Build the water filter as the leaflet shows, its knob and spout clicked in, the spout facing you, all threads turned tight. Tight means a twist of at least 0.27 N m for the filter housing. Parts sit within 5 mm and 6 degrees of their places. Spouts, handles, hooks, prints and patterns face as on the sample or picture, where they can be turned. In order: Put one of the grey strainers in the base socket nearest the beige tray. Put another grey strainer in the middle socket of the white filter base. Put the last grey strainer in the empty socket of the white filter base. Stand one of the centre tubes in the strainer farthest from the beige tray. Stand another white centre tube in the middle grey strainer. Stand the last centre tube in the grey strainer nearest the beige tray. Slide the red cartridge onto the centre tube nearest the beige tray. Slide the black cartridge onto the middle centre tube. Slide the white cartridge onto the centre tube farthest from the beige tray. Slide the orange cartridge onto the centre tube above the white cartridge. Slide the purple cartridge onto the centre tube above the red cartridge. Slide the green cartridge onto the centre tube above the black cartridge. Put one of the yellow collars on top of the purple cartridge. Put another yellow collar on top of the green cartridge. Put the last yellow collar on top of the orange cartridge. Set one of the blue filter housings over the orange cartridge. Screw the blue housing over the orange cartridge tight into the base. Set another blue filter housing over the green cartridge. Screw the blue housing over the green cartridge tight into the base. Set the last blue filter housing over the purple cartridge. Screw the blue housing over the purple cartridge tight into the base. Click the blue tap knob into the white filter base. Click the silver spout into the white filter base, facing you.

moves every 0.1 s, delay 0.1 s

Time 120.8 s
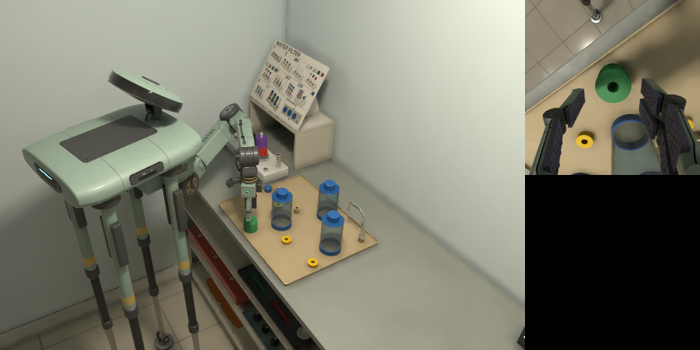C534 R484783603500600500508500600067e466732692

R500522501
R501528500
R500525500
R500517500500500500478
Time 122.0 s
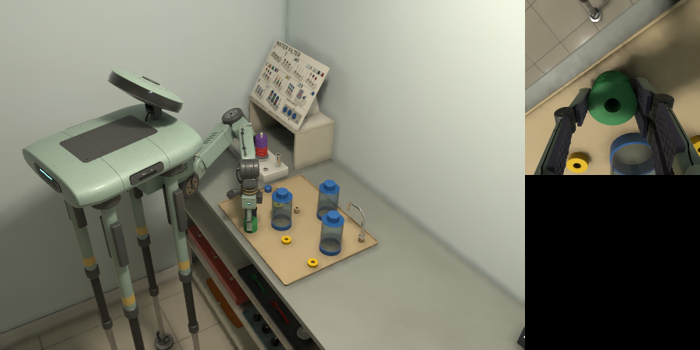C534 R484796604500600500508500600051e468737693

R500482505
R501472517
R502468530
R502471543
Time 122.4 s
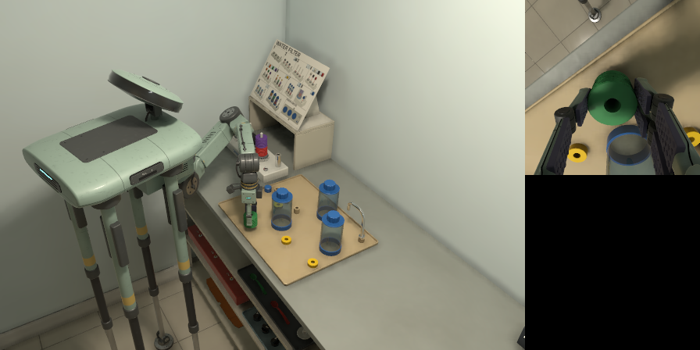C534 R485788608500600500508500600051e461736697

R502475551e452508526
R502479553e444498522
R501480553e440488515
R502479554e443489510
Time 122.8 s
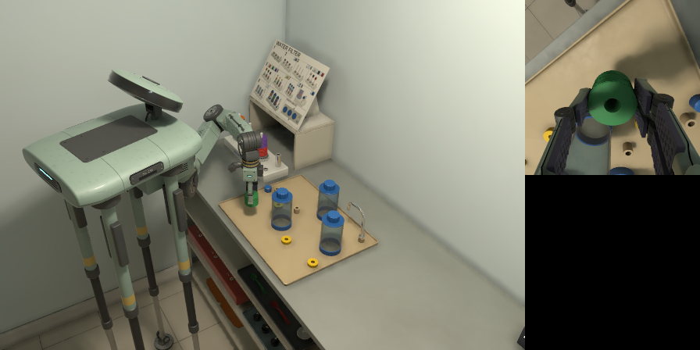C534 R485778629500600499508501600051e439737706

R502479554e447490506
R502479553e454491502
R502479553e458489499
R502479553e463489496
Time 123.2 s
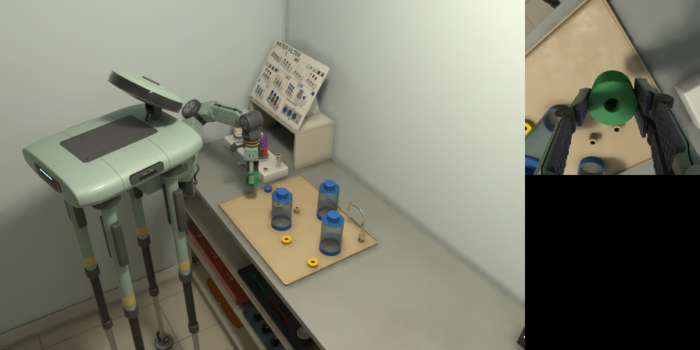C534 R486769651500600499508501600051e418733708

R502480553e467487494
R503479554e473485492
R503479553e483492495
R503479554e489496497
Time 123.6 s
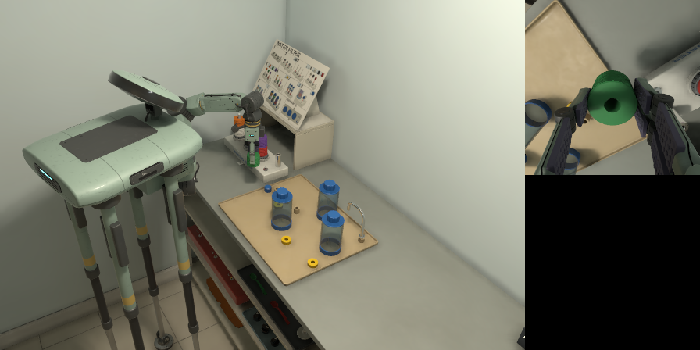C534 R487760673500600499508501600051e407729705

R502480553e489489494
R502480552e493485493
R502478554e500490496
R503480553502499499500e506496499
